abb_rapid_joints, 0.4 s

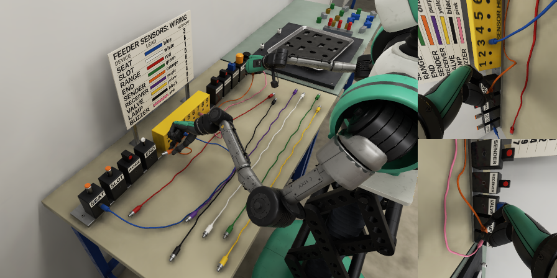R joints 17 43 -23 95 6 -52 -11, 568 -392 94, 31 -66 -68, 89 46 -3, 2, tips 15 34 124, 17 58 126, 6 45 63, -10 43 56, -22 42 51. L joints 28 27 -42 95 -10 -71 0, 567 214 95, 29 68 -68, -89 45 7, 3, tips 15 -35 125, 16 -60 126, 7 -45 63, -10 -43 56, -22 -42 51. Torso joints 385. Base. Camera 55 764 840, 40 -61 -69, -84 -55 -1
T_ROB_R: MoveAbsJ [17.1,43.2,-23.3,94.5,5.6,-51.6,-10.9], vmax, fine, tool0;
T_ROB_R: g_MoveTo 2.4;
T_ROB_R: Set_thumb [15.0,33.8,124.1];
T_ROB_R: Set_index [16.9,57.7,125.7];
T_ROB_R: Set_middle [6.5,44.6,63.1];
T_ROB_R: Set_ring [-9.8,42.9,56.3];
T_ROB_R: Set_little [-21.8,41.7,51.0];
T_ROB_L: MoveAbsJ [28.2,26.6,-41.7,95.0,-10.2,-70.7,-0.4], vmax, fine, tool0;
T_ROB_L: g_MoveTo 2.7;
T_ROB_L: Set_thumb [14.8,-34.6,124.6];
T_ROB_L: Set_index [16.2,-59.7,125.9];
T_ROB_L: Set_middle [6.7,-44.9,62.7];
T_ROB_L: Set_ring [-10.0,-43.2,55.9];
T_ROB_L: Set_little [-21.9,-41.8,51.3];
Set_torso [385.5];
Set_base [0.0,0.0,0.0];

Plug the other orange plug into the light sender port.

T_ROB_R: MoveAbsJ [17.3,50.2,-27.8,98.7,20.0,-43.2,-23.8], vmax, fine, tool0;
T_ROB_R: g_MoveTo 0.0;
T_ROB_R: Set_thumb [17.0,52.8,117.1];
T_ROB_R: Set_index [18.9,39.0,118.0];
T_ROB_R: Set_middle [6.4,44.6,63.0];
T_ROB_R: Set_ring [-10.1,42.4,56.2];
T_ROB_R: Set_little [-21.2,40.9,51.4];
T_ROB_L: MoveAbsJ [30.7,23.6,-47.5,96.7,-4.5,-66.6,-10.9], vmax, fine, tool0;
T_ROB_L: g_MoveTo 0.0;
T_ROB_L: Set_thumb [16.0,-43.8,122.2];
T_ROB_L: Set_index [17.2,-50.6,123.0];
T_ROB_L: Set_middle [6.7,-45.0,62.7];
T_ROB_L: Set_ring [-10.1,-43.5,55.7];
T_ROB_L: Set_little [-21.5,-41.9,51.4];
Set_base [-0.1,0.0,0.0];
